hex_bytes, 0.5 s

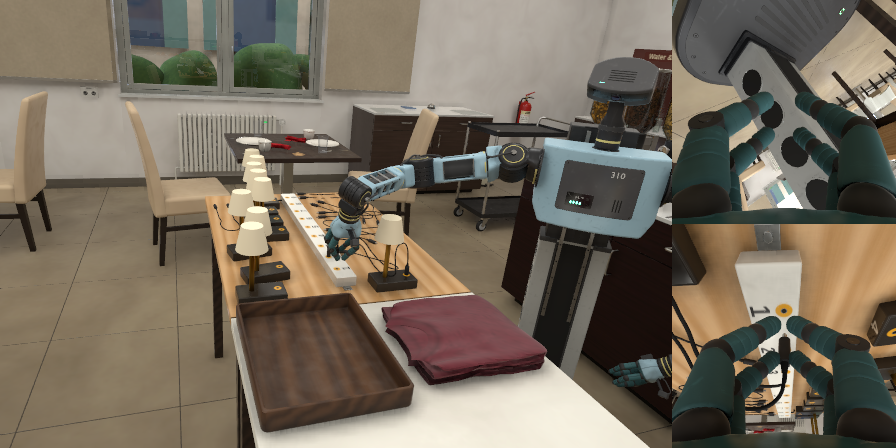R 50 574 1278, -12 94 33, -96 -2 -29, 4, tips 18 -10 131, 19 10 131, -19 12 132, -19 -11 131. L 1010 988 1318, -67 63 39, -74 -53 -41, 17, tips 19 17 131, 19 -17 131, -19 -16 131, -19 17 131. Base. Camera 1465, 2 36 93, 100 -7 0

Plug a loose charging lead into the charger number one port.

8818018AC81C7F77F5F7C80080080080080080080080080080080E7F3800800800800800800D79800800800800800800800800800800800800800800800
